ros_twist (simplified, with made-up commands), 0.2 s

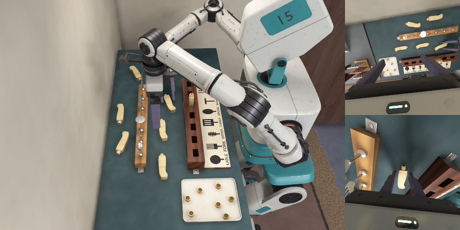R 427 -250 21, -10 35 -93, -97 -25 1, 44. L 467 103 339, 0 0 -100, 0 -100 0, 128. Base. Camera 438 804 1106, -2 -66 -75, -100 3 0

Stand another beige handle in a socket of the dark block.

right_twist: {linear: {x: 0.004, y: -0.018, z: -0.004}, angular: {x: 1.21, y: 0.32, z: -0.02}}
right_gripper: {position: 0.044}
left_twist: {linear: {x: 0.000, y: 0.000, z: 0.000}, angular: {x: 0.00, y: 0.00, z: 0.00}}
left_gripper: {position: 0.128}
cmd_vel: {linear: {x: 0.000, y: 0.000}, angular: {z: 0.00}}
